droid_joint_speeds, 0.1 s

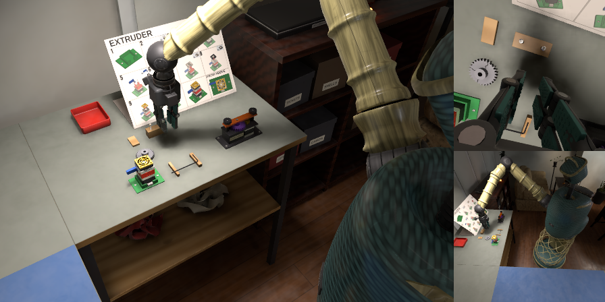R joints 147 37 4 103 -45 -48 -125, 710 -466 86, 2 1 -100, -65 -76 -2, 24. Torso joints 557. Base. Camera 293 447 895, 17 -71 -68, -97 -26 2

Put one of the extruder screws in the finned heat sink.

[0.01, 0.01, -0.01, 0.00, 0.00, -0.01, -0.01, 0.79, 0.000, 0.000, 0.000, 0.00]
